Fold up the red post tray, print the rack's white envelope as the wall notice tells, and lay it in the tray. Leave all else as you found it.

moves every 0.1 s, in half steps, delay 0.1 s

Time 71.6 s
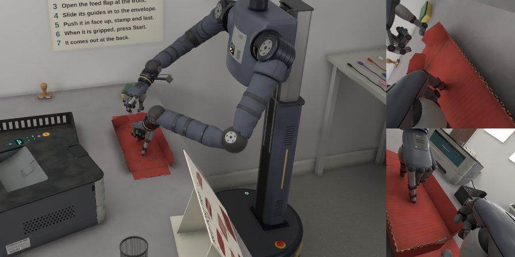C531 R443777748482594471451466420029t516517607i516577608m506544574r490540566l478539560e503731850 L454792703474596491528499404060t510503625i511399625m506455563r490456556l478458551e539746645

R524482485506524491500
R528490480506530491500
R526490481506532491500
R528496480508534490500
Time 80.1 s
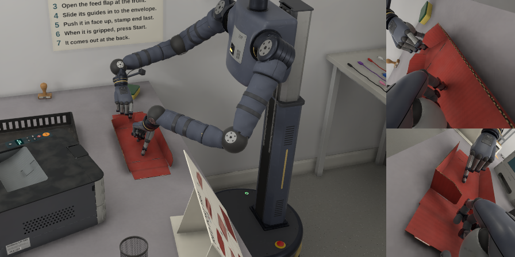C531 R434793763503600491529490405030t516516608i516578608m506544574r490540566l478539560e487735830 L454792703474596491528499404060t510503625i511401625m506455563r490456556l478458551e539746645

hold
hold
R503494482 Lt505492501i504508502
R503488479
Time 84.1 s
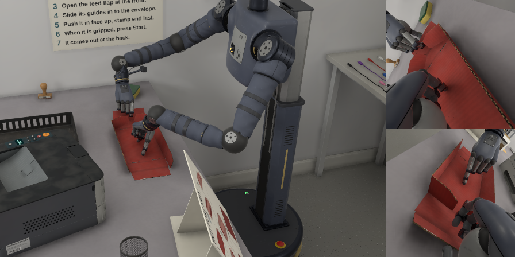C531 R435789760500600500530500405020t516522607i517570608m506544574r490540566l478539560e485733831 L454792703474596491528498404059t511503625i511402625m506456565r490458558l478459552e539746645

R496500490t501502500i501495500 Lt504501501i504500501m500500503r500501502l500500502
R497500492t501504500i501495500 Li504500501m500500502r500501502
R497500492i501495500 Lt504502500i504499500m500500502r500501502l500501502
R497502492t500504500i500495500 Li504500501m500500502r500501502l501501502
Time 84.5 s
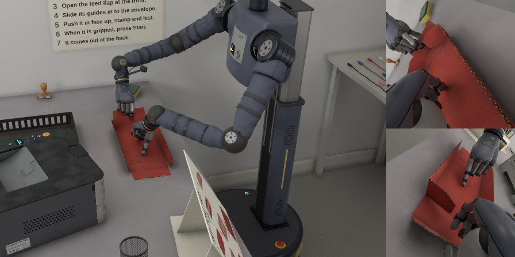C531 R436788758500600500530500404013t517526607i518563608m506544574r490540566l478539560e485733830 L454792703474596491528499404058t511502625i511401625m506456568r490459560l478460555e539746645

R497502492t500504500i500495500 Lt504501500i504501501r500500501
R497500495t500498500i501495500 Lt504502500i504501501
R497500495t500497499i501495500 Li504500501m500500501r500500501
Ri501495500 Lt504503500i504499500l500500501
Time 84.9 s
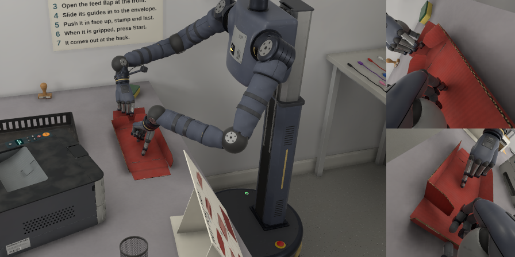C531 R436788757500600500530500405010t517526607i519557608m506544574r490540566l478539560e485733830 L454792703474596491528498404058t511502625i511401625m506456570r490459562l479460556e539746645

Ri500495500 Lm500500501r500500501
Rt500501500i500499499
Rt501507499i501495497m500500499r500500499l501500499 Lm500500501r500500501
Rt501515495i502489492m500500497r500500497l501500497
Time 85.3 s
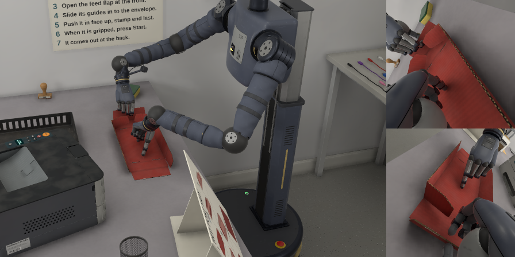C531 R436788757500600500530500405006t517527606i519553607m506544574r490540566l479539559e484733829 L454792703474596491528499404060t511504625i511400625m506456571r490459563l479460557e539746645

Rt502520491i503484488m500500497 Lt504503500i504499501m500500501l500500501
Rt502516492m500500497r500500497l500500497 Lm500500501r500500501
Rt502518491i503485490m500500497r500500497
R496496498503500501500i503484490m500500497r500500497l500500498 Lm500500501
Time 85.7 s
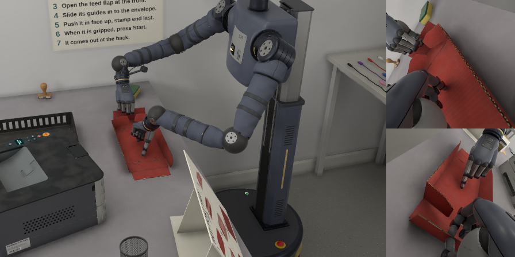C531 R436788757500600500530500405000t518535605i520549605m506544570r490540562l479540556e484733829 L454792702474596491528499404060t511504625i511400625m506456572r490459564l478460558e539746645

R497488495506500501500t502517490i503483488m500500497r500500497l501501498
R497480492511500503500i504483486m500500497r500501497l501501498
R499472487517500504500 Ll501500501
R501470476519500504500t502518488m500500497r500501498l500500498
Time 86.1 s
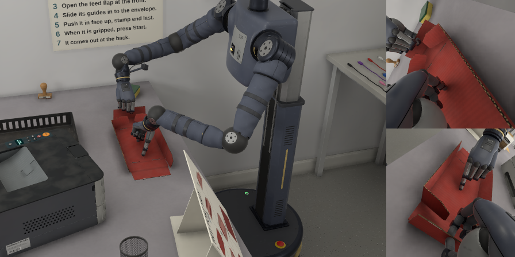C531 R437783755498600507530508405000t517535606i520548606m506544566r491540558l479541553e482732829 L454792702474596491528499404061t511504625i511400625m506456572r490459564l479460558e539746645

R504470465520500506500
R507476458520500506500 Lm500500501r500500501
R507486455522500505500m500501498r499501499l500501499
R509494454520500506500
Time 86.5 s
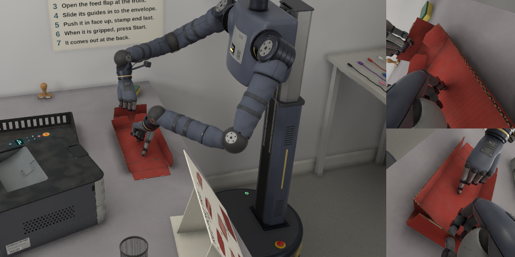C531 R439778748493598521529522407000t517535606i520548607m506544564r491541557l479540552e478730824 L454792703474596491528499404061t511504625i511400625m506456573r490459565l479460559e539746645

R508498457518500505500
R505504466514500503500i505482484r500502499
R501510476510500501500
R499510487
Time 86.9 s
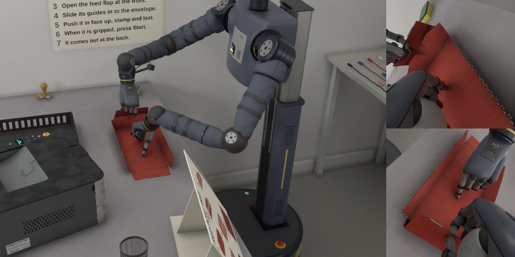C531 R441776741489594533527535410000t517535606i520549607m507545562r490543556l478541551e474730815 L454792702474596491528499404061t511504625i511400625m506456573r490459565l479460559e539746645

hold
hold
Rt502515491i504484487
Rt502513496i502490495m500499503
Rt502499511i499506513m499498524r500499502
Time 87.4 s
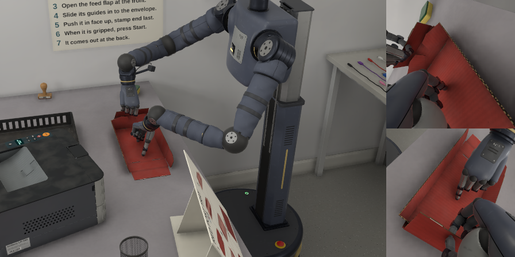C531 R442776740489593534527536411000t517535606i520549608m507544563r490543556l478541551e473730813 L454792702474596491528499404061t511504625i511400625m506456573r490459565l479460559e539746645

Rt499475519i498534520m498521553l500499501
R494508499t498459514i503552513m499554555r500499505l501499503
Rt497463505i504541503m500554533r500498507l501498506
Rt497479499i505522497m502534509l500499504
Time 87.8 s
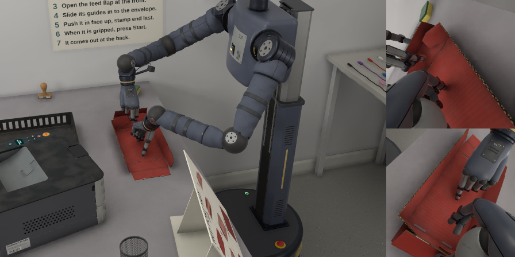C531 R442777740489593534528536411079t516499625i521597627m505588625r490541561l479540555e473730813 L454792702474596491528499404061t511504625i511400625m506456573r490459565l479460559e539746645

Rt499490498i503509497m501516500r500501503
Rt500495499m501511500r500500502l500500502
Rl501499502
Rm500503500l500500502
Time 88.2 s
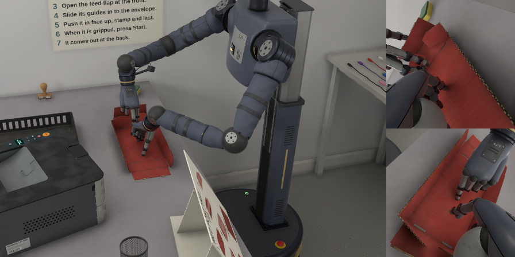C531 R442777740489593534528536411096t515488623i523602625m506606625r490541565l479539558e473730813 L454792702474596491528499404061t511504625i511400625m506456573r490459565l479460559e539746645

Rr500500501l500500502
R496500500497500499500t500508501i500494500m500492500
R495494503491500496500t500511501i500490500m500488500
R493488504484500493500t500513501i500490500m500488500
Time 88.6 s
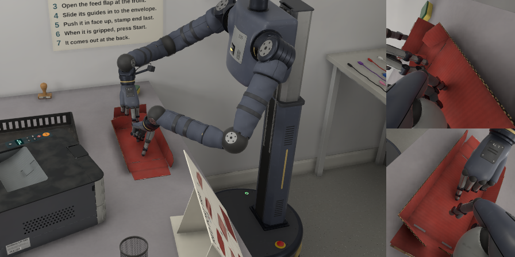C531 R441776740490595531528532410087t515495624i523595626m506599625r490541566l479539560e474730814 L454792702474596491528499404061t511504625i511400625m506456573r490459565l479460559e539746645

R493482507476500492500t500513500i501491499m500488500
R491478508473500491500t500512500i500490500m500488500
R492478510473498491500t500513500i500489500m500488500
R491482513473498491500t500512500i500488500m500488500e514498534
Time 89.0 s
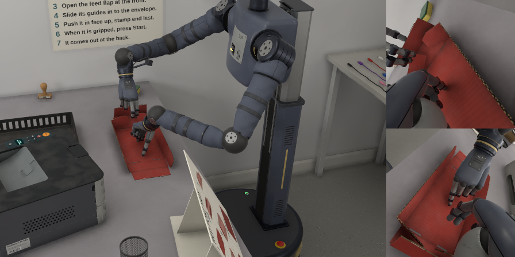C531 R441771741495599515529516406062t515508624i524584626m506585625r490541566l479539560e476730819 L454792702474596491528499404061t511504625i511400625m506456573r490459565l479460559e539746645

R489484516473500491500t500511500i500488500m500488500
R487488525472500489500t500508500i500495500m500495500
R486492530472500489500t500502500i500496500m500496500
R483496534473500491500t500499500i500499500m500499500
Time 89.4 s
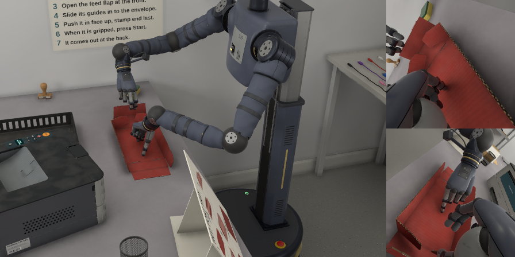C531 R440767745503600491530491405037t515521624i524573626m506573625r490541566l479539560e481731828 L454792702474596491528499404061t511504625i511400625m506456573r490459565l479460559e539746645

R483498537473500491500t500504499i500495499m500496499r500500499l500500499
R482500539472500489500t500502500i500499500m500499500r500499500
R482500539473500491500t500505499i500497499m500497499
R483504537473500491500t500500501i500502500m500501500
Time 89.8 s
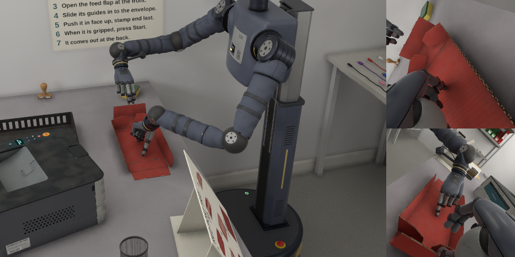C531 R437766752509596473529471409033t515523624i524570625m506571625r490540566l478539559e484732832 L454792702474596491528499404061t511504625i511400625m506456573r490459565l479460559e539746645

R485510536473500491500t500499500m500501500l500500501
R486516535473500491500
R485520533473500491500
R486526530472500489500
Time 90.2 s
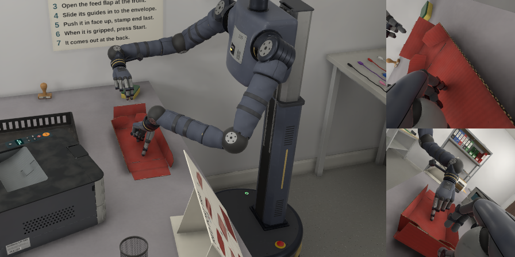C531 R435768760515586451526448418034t515522624i524571625m506571625r490540566l478539560e489735833 L454792702474596491528499404061t511504625i511400625m506456573r490459565l479460559e539746645

R485528528472500489500
R486532527473500491500
R487532525474500493500
R492538510473500491500
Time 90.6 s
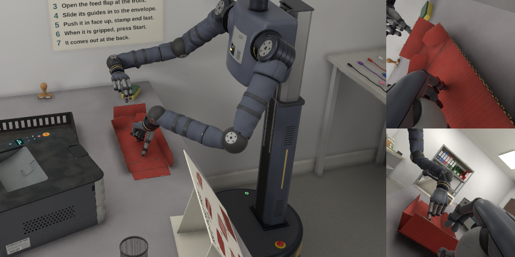C531 R433772765520574435522432430034t515522624i524571625m506571625r490540566l478539560e488738829 L454792702474596491528499404061t511504625i511400625m506456573r490459565l479460559e539746645

R499548484475500490500
R506548461479500492500
R510538451482498495500
R511524453488498496500
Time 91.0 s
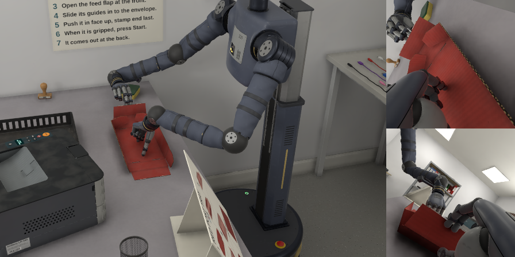C531 R435781759525557422518418445034t515522624i524571625m506571625r490540566l478539560e485742815 L454792702474596491528499404061t511504625i511400625m506456573r490459565l479460559e539746645

R508514460493500497500
R505506466
R504502469
R504500472e510506505
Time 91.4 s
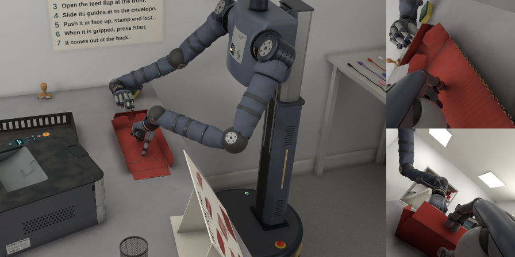C531 R438782752525555420517416448034t515522624i524571625m506571625r490540566l478539560e486744811 L454792702474596491528499404061t511504625i511400625m506456573r490459565l479460559e539746645

R503498475
R502498477502500499500
R502498480504500500500m500499501
R501500483511500503500
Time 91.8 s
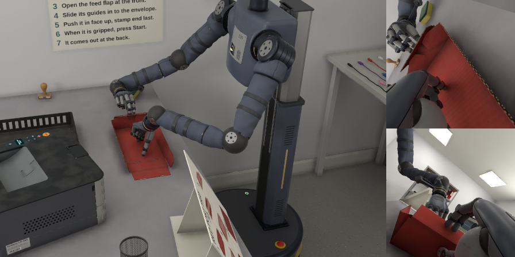C531 R439781746525555421517417447034t515522624i524571625m506571625r490540566l478539560e488746812 L454792702474596491528499404061t511504625i511400625m506456573r490459565l479460559e539746645

R500502486515500505500
R500502488518500505500
R498502489522500505500
R497502492519500504500
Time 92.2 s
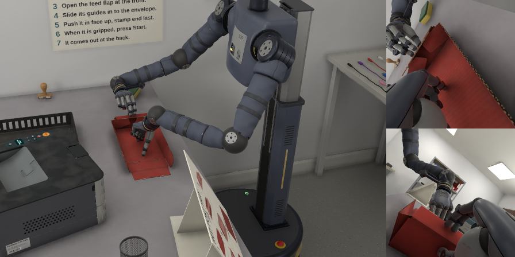C531 R440780744523566428520425437034t515522624i524571625m506571626r490540566l478539560e490746816 L454792702474596491528499404061t511504625i511400625m506456573r490459565l479460559e539746645

hold
Rm500499499
Lm500500499
hold
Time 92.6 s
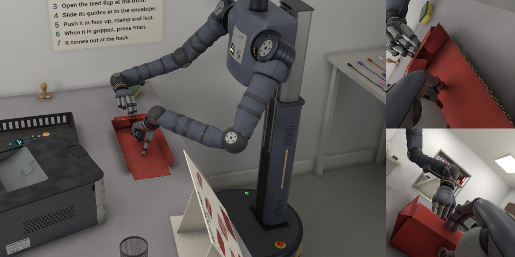C531 R440780743522570432522429433034t515522624i524571625m506572625r490540566l478539560e491746818 L454792702474596491528499404061t511504625i511400625m506456573r490459565l479460559e539746645

R496506498506500501500t500504500i500496500m500499500
R497506495517500504500
R497506495528500506500t500504500i500496500m500499500
R496508498532500510500t500504500i500501500m500499500
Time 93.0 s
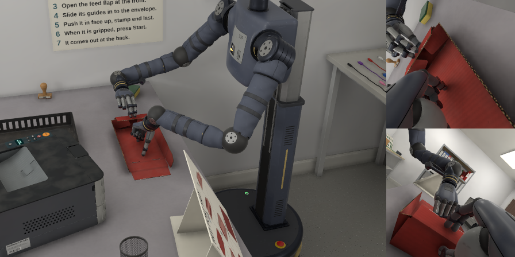C531 R440781743520576438523435427031t515525624i524570625m506573626r490540566l478539560e491745819 L454792702474596491528499404061t511504625i511400625m506456572r490459565l479460559e539746645

R496512498535500511500t500501500i500498500m500498499
R496514500534500509500t500505499i499494499m500494498r500501499l501500499
R496514500531500509500r500501498l501500498
R494512499529500508500m500495499e487480513
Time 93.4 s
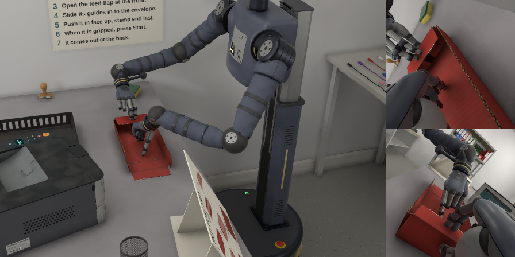C531 R440782743512591461528459413026t515530623i524570626m506572625r490540565l479539559e488741824 L454792702474596491528499404061t511504625i511400625m506456572r490459565l479460559e539746645

R494512499525502506500i500495499r500500498l500501498
R495506496518500505500t500502500m500497500
R496508498512500504500
R494506499i500496500 Lr500500499l500500499
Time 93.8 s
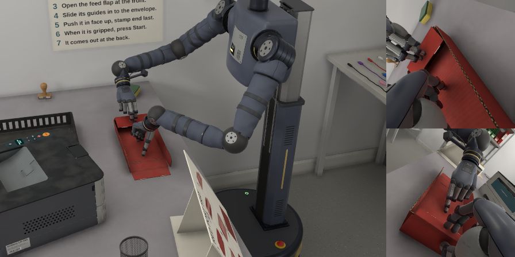C531 R440783743508596474529473408021t515532623i524567625m506568624r490540563l479540557e486738825 L454792702474596491528499404061t511504625i511400625m506456572r490459565l479460559e539746645

Rt500502500m500497500
Ri499496499
Rt500503499i499495499m500497499
R496506500502500499500m500497499r499500499l500500499
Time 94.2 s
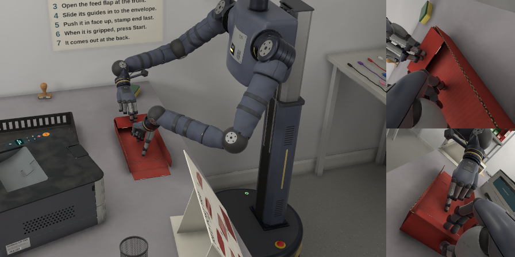C531 R440783743508597475529474408019t515533624i524566625m507567625r490540563l479540557e486738825 L454792702474596491528499404061t511505625i511400625m506456572r490459564l479460558e539746645

R496510498t500503499
R497514495504500500500r500501499
R497518495r500501499
R497520495t500503499m500499500r500501499l501500499
